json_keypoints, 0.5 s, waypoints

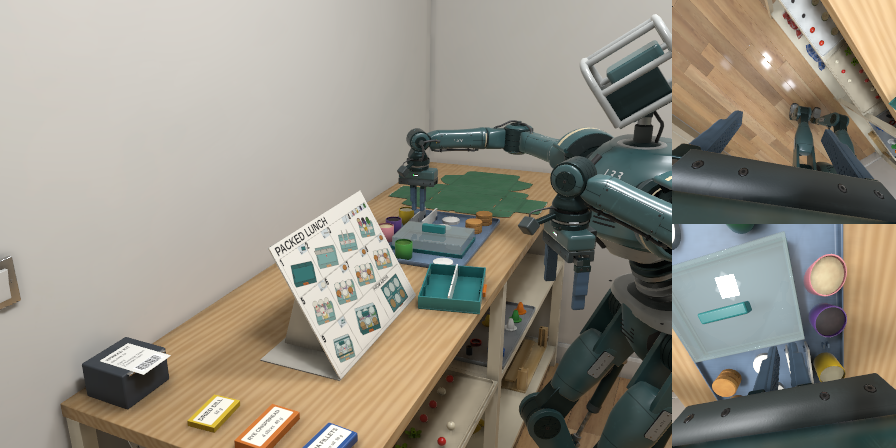R 410 -548 98, -1 -1 -100, 85 -52 0, 14. L 337 328 220, 0 0 -100, 0 -100 0, 110. Base. Camera 841 1389 751, -8 -94 -34, -99 10 -3
{"right": {"points": [411.3, -546.7, 218.2, 395.5, -538.6, 98.3, 424.9, -556.5, 98.2]}, "left": {"points": [336.4, 328.1, 340.2, 336.5, 262.5, 220.5, 336.6, 392.5, 219.9]}, "base": [0.0, 0.0, 0.000]}

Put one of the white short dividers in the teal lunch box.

{"right": {"points": [410.9, -609.2, 197.3, 395.5, -601.7, 77.3, 424.5, -620.3, 77.3]}, "left": {"points": [337.0, 327.1, 340.2, 337.0, 262.0, 220.3, 337.0, 392.0, 220.2]}, "base": [-0.2, 0.0, 0.000]}
